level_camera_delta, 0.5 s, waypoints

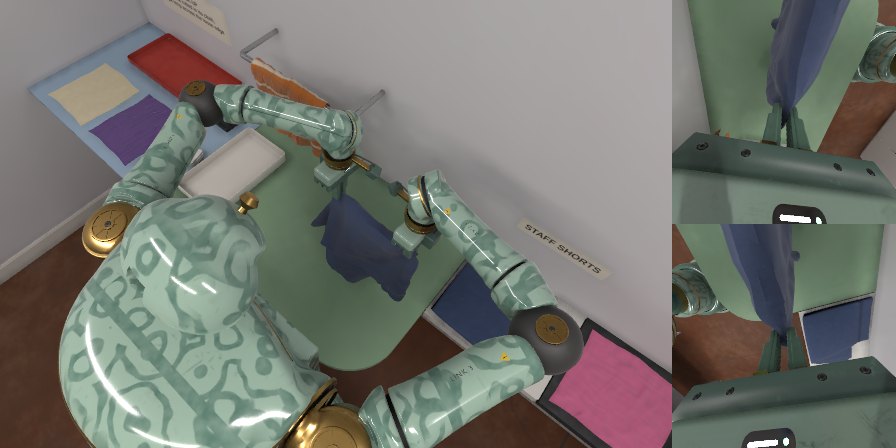R 161 794 401, -1 100 -2, 69 2 72, 11. L 2 792 557, -1 100 0, -69 0 -72, 9. Base. Camera 1129, 0 86 51, 100 1 0

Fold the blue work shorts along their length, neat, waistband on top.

R502500499500500500495 L502499499500500500495 B508472361
